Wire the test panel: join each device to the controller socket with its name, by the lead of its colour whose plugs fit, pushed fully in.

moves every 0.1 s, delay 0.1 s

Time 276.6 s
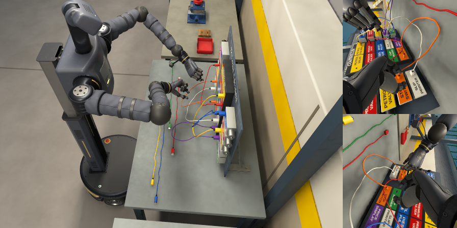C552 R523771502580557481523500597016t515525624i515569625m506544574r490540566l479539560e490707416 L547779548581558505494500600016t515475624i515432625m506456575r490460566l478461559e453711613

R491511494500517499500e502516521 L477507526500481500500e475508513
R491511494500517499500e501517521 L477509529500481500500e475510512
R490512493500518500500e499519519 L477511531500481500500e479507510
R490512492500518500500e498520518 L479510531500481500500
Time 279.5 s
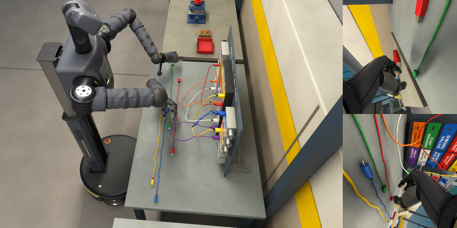C552 R499799480498557418600500497016t515525624i515569625m506544574r490540566l479539560e485725455 L503799615500557582400500501016t515475624i515432625m506456575r490460566l478461559e434720621

R500516500e495518497 L499516499500501500500
R500520500e493522496 L499520499
R500521499e492523496 L499521498500501500500
R500518499e492521495 L500518499
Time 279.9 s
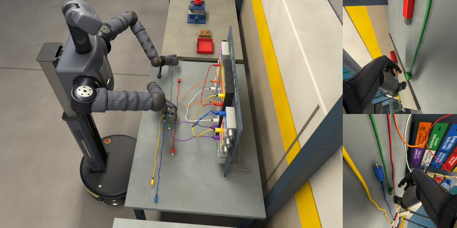C552 R499806480498557418600500497016t515525624i515569625m506544574r490540566l479539560e483732454 L503806615501557582400500502016t515475624i515432625m506456575r490460566l478461559e436723620

R500512499e494515496 L500512500
R500507500e496510497 L500507500
R500504500 L500503500
L500501499
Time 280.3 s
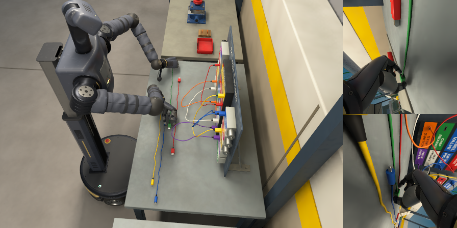C552 R499811480498557418600500497016t515525624i515569625m506544574r490540566l479539560e481739453 L503811615502557582400500502016t515475624i515432625m506456575r490460566l478461559e438726618

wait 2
Rt501504500i500497500 Lt500495500i500504500
Ri500496500 Lt500494500i500505500
Rt500505500i500496500 Lt500494500i500505500
Rt500504500i500496500 Lt500495500i500505500
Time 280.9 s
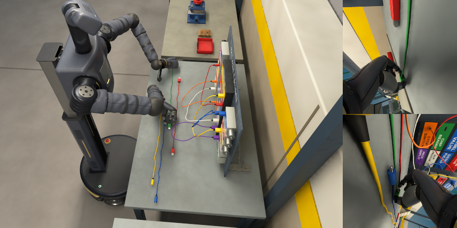C552 R499811480498557418600500497013t515527624i515567625m506543574r490540566l479539560e481740453 L503811614502557582400500502011t515471624i516435626m506456574r490460566l478461559e439726618

Rt500504500i500496500 Lt500496500i500506500
Rt500504500i500495500 Lt500498499i500504499
Rt500504500i500495500 Lt501492497i501509497m500500498r500499498l500500499
Rt501502499i501497499 Lt501485495i502513495m500500497r500500497l501500497
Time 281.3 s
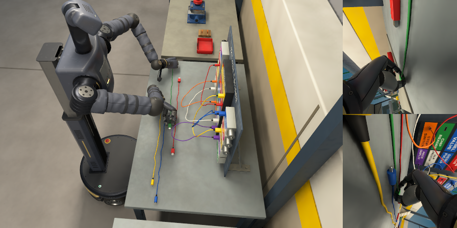C552 R499811480498557418600500497007t515531624i515563626m506543574r490540566l479539560e481740453 L503811614502557582400500502007t515469625i515438626m506456574r490460566l478461559e439726618

Rt501508497i501491497m500500498r500500498l500500498 Lt501483495i502514495m500500497r500500497
Rt501513496i502487495m500500497r500500497 Li502515495m500500497r500500497l501499497
Rt501508498i501493498m500500497r500500497l501500497 Lt502484495m500500497r500500497
R500497500t501506499i501495499m500500497r500500497 L500497499m500500497r500500497l500500498
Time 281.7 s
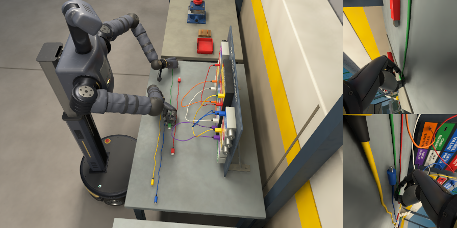C552 R499811480498557418600500497005t515532624i515561625m507544572r490540564l479539558e481740453 L503811614502557582400500502005t515468624i515439625m506456571r490460563l479460556e439726618

R500493501500499500500m500500497r500500497l501501498e503492501 L500494498m500500497r500500497l500500498
R499488501500498500500i501494498m500500497r500500497l500500498e506486502 L500490496
R499485500500497500500m500500497r500500497l500500498e508482501 L500486493500501500500m500500497r500499497l500499498
R497485495500494500500e509482495 L502483487500504500500
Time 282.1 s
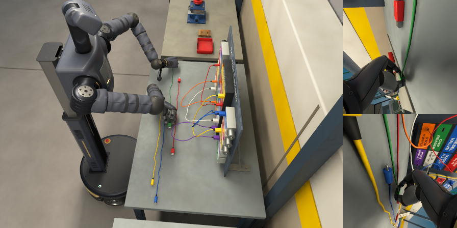C552 R499808481499557418600500499006t515532624i516562625m507544569r490540560l479540555e482736453 L503809614502558582400500502005t515468624i515439625m506456568r490460559l479460554e438725618

R496486489500491500500m500500497r500501498l500501498 L504482480500506500500m500500497l500499498
R495490481500487499500 L507482471500509500500
R494493475499484499500e508493471 L509484465500512500500m500499497r500499499
R493495472499482500500m500501499r499502499l500501499e506498464 L510485461500514500500
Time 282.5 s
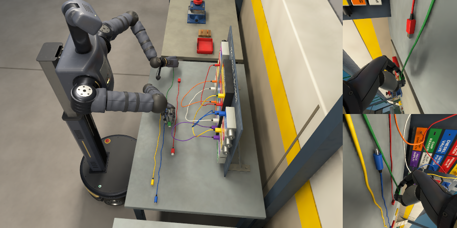C552 R498803476510557419599499512006t515532624i516562625m507544565r490541558l479540553e486730448 L505802606509558581401500511005t515467624i515439625m506456564r490459557l478459552e438723619

R492495472499481500500e505495466 L510486459500514500500
R492495472499481500500e505490468 L511486459500515500500r499498499
R492495472499481500500e502493465 L512486460500515499500
R493496471499481499500e499496460 L512485460500515499500
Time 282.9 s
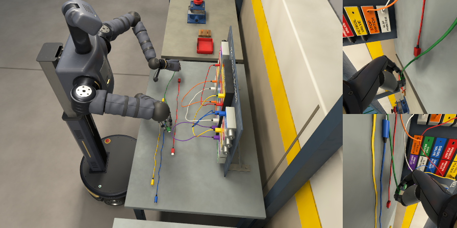C552 R496801465533556424592499539006t515532624i516562625m507545564r490543557l478541552e488727434 L511795588525558578405500531006t515467624i515439625m506455562r490458556l478459551e441723618

R493496471500482499500e496497456 L513485460500515500500
R493496471500482499500e493496453 L514484460500515500500
R493496471499481500500e490493451 L514484462500515500500
R494496471499481500500e485491445 L514484462500515500500
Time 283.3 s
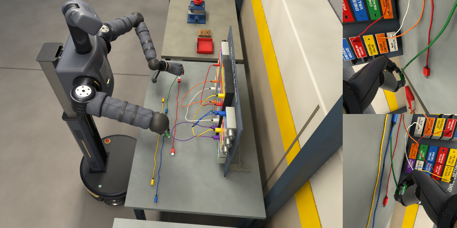C552 R493799453553555436578499563006t515532624i516562625m507545564r490543557l478541552e487725415 L517789571542557570414500551006t515467624i515439625m506455562r490457556l478458551e447722615

R496496471500481500500e472493431 L515485463500515500500
R502497470500481499500t501507498e457493420 L515484462500515500500
R510499469500481499500t501509498i501492498e447487422 L515483461500515500500
R522501469500481499500t500510497i501490497m500500499r500500499l500500499e444480433 L514484462500515500500
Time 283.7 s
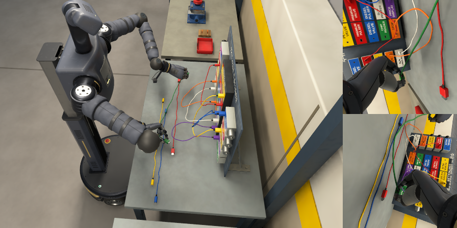C552 R493797441569555452557499582006t515532624i516562625m507545564r490543557l478541552e476722387 L524782555556557559428500569006t515467624i515439625m506455562r490457556l478458551e453721612

R532503469500481499500t501512496i502489496e445478446 L515484463499515500500
R540505468499481499500t501513496i502487496e449483459 L516484464499515500500
R545506468499481499500t501514495i502486495e456492471 L516485464500515500500
R547507470500482500500e468503483 L517486464500516500500
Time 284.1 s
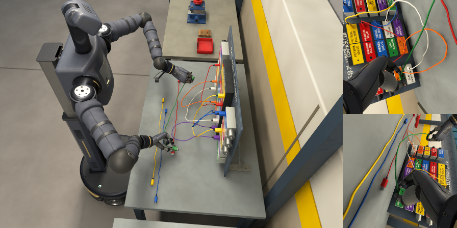C552 R505798429580553473533499594005t515533624i516561625m507545563r490542556l478541551e454714363 L531775538568557546444500583006t515467624i515439625m506455562r490457556l478458551e460717607

R548508474500484500500e480510491 L520488466500516500500
R549508482500489500500e500513502 L524491470499516500500
R550509492499493501500 L528496474499515500500e515489486
R552507504 L531500479500515500500e515489485
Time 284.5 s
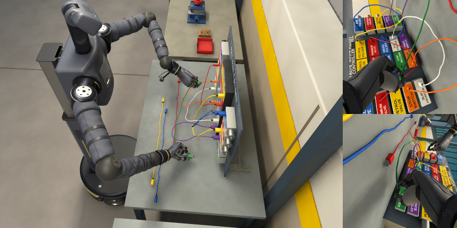C552 R525802419585553491511500599005t515533624i515561625m507545563r490542556l478541551e445717359 L540770522577557529465500594006t515467624i515439625m506455562r490457556l478458551e467713601

R551504511500498500500t501512496i502487496m500500499r500501499 L532504482500516500500e514493484
R542498518t501514496i502486496 L527508486499516500500e512497485
R532491523 L520511489499516500500e509499488
R520485526i502486495 L512513494500514500500
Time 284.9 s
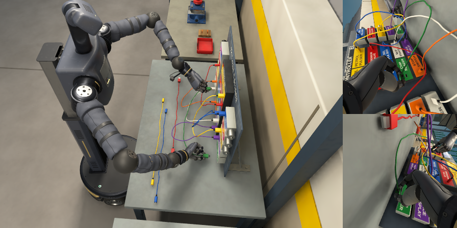C552 R546804423584553494507500600005t515533624i515561625m507545562r490543556l478541551e459719369 L553772514581557511487500599006t515467624i515439625m506455562r490457556l478458551e473710594

R510482526t501509498i502490497 L507514497500512500500
R503484521t500505499i501494498 L503512499500509500500
R501489514t501507498i501493498m500500501r500500501 L501508500500505500500
R500494508l501500501 L500504500500503500500
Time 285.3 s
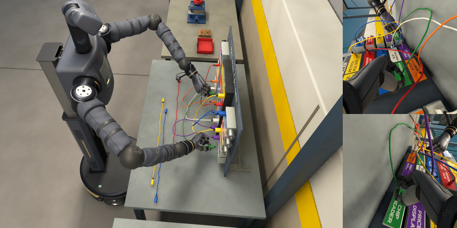C552 R552797433584553494507500600006t515532624i516561625m507545562r490543556l478541551e464719372 L557777511582557496505500600006t515467624i515439625m506455562r490457556l478458551e475712591

R500497504t501508498i501492498
Rt501510497i502490497 L500500500
Rt501511497i502489497
Rt501513496i502487496r500500499l500500499
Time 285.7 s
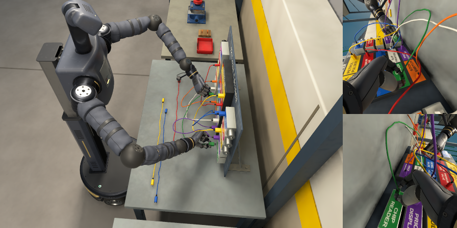C552 R552796436585553494507500600006t515532624i516561625m507545563r490543557l479541552e465718373 L557779511582558494508500600006t515467624i515439625m506455562r490457556l478458551e475712591

Rt502514496i502486495
Rt501516495i502484494
Rt501513496i502487496
Rt501508498i501492498m500500499l500501500
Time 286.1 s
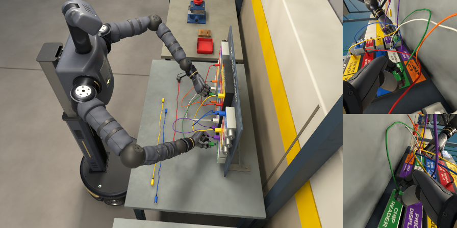C552 R552796436585553494507500600005t515532624i516561625m507545563r490543556l478541551e465718373 L558779511582558494508500600006t515467624i515439625m506455562r490457556l478458551e475712591

R500499500t501510497i501490497 L499499501
Rt501507498i501493498
Rm500500501r500500501l501500501
Rl501499501
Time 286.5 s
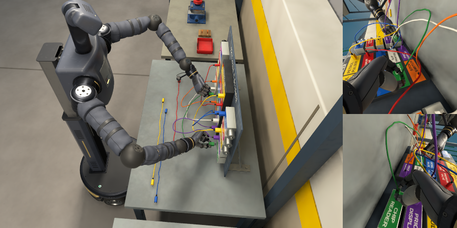C552 R552795436585553494507500600006t515532624i515562625m507545562r490543556l478542551e465718373 L557778511582558494508500600006t515467624i515439625m506455562r490457556l478458551e475712591

Rt501509498i501491497
R501500500499501500500t501512497i502487496 L502500500499500500500t501483495i503517494
R503500500498502500500t501514496i502485495r500500499 L506501501498501500500t501483494
R505500501t501509498i501491498l500501499 L507501500
R506499502t501508498i501492498l500501500 L505500498
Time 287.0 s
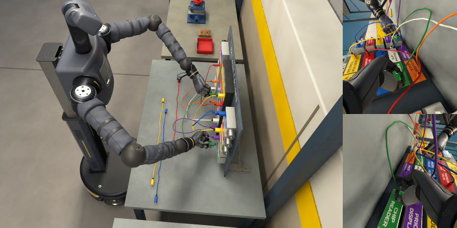C552 R552796435584553492508501600006t515532624i515561625m507545563r490543557l479541551e466717374 L558779511582557493508501600005t515467624i516439625m506455562r490457556l478458551e475713591

R504500500499500500500 L503500498
R502500495t501509498i502491497 L502500502
R502500496t501510497i502490497 L502500503
R502500502t501512497i502488497 L501500498
